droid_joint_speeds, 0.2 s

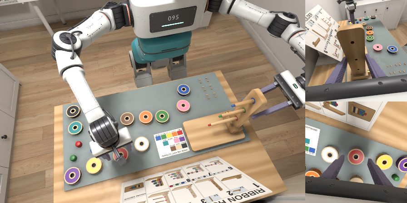R joints 112 37 -126 62 -64 79 7, 583 -346 72, 0 -1 -100, 17 -98 1, 78. L joints 87 44 -73 59 -47 85 -72, 579 176 196, 0 -82 -57, -100 0 0, 60. Torso joints 290. Base. Camera 779 -252 799, -47 12 -88, 25 97 -1

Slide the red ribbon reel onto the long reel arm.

[0.00, 0.00, 0.00, 0.00, 0.00, 0.00, 0.00, 0.37, 0.00, 0.00, 0.00, 0.00, 0.00, 0.00, 0.00, 0.61, 0.000, 0.000, 0.000, 0.00]
